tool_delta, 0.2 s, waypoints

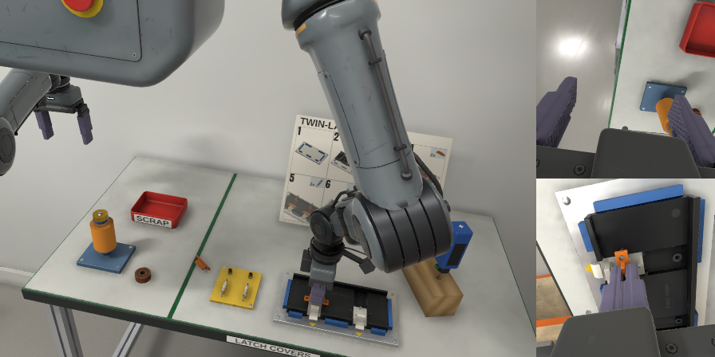R 168 757 674, 0 100 0, 19 0 98, 3. L -443 566 965, 6 100 -1, 98 -6 -19, 94. Base. Camera 1614, 4 56 83, 100 -8 0

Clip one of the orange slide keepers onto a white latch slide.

R501501505500500501497 L500500501500500500500 B500500500
